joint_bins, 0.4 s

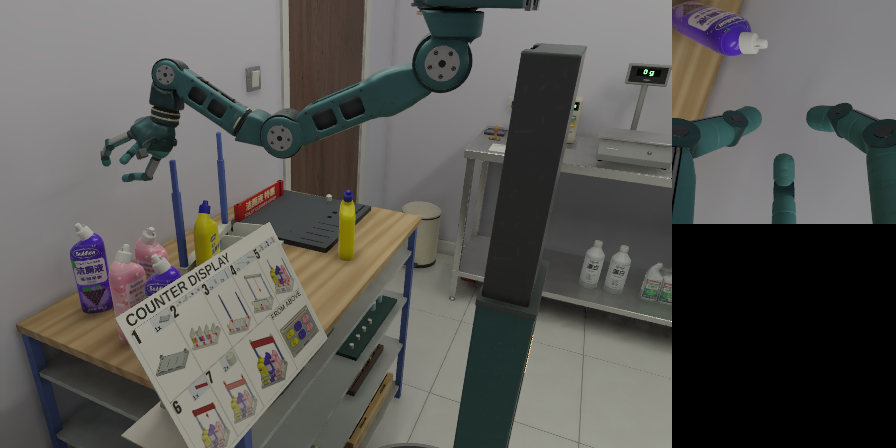R joints -16 57 64 11 -109 15, 728 214 366, 74 23 -63, 66 -8 74, 42, tips 0 -29 152, 25 15 153, -26 15 153. Torso joints 833. Base. Camera -182 970 718, 40 -82 -41, -89 -45 2

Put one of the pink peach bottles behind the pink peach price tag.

122 125 123 144 128 192 72 128 128 128 128 128 128 128 128 128 128 128 128 128
